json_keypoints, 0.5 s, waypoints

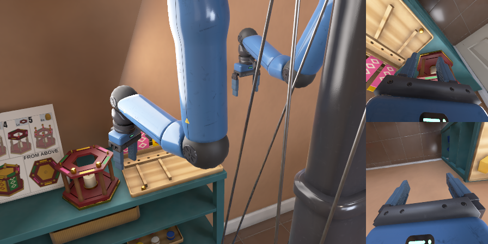R 553 -263 1004, 0 0 -100, 0 100 0, 94. L 386 319 935, 13 9 -99, -53 85 0, 50. Base. Camera -410 458 1450, 82 -36 -44, -42 -91 -5
{"right": {"points": [553.3, -263.3, 1124.3, 553.2, -320.3, 1004.3, 553.2, -206.3, 1004.3]}, "left": {"points": [370.7, 308.5, 1053.1, 367.5, 348.6, 934.7, 404.8, 289.1, 934.4]}, "base": [0.0, 0.0, 0.000]}

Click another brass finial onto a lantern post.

{"right": {"points": [553.2, -263.3, 1124.2, 553.2, -320.3, 1004.2, 553.2, -206.3, 1004.2]}, "left": {"points": [361.5, 270.1, 1010.7, 377.6, 305.2, 891.8, 378.2, 235.0, 891.9]}, "base": [0.1, 0.1, 0.000]}
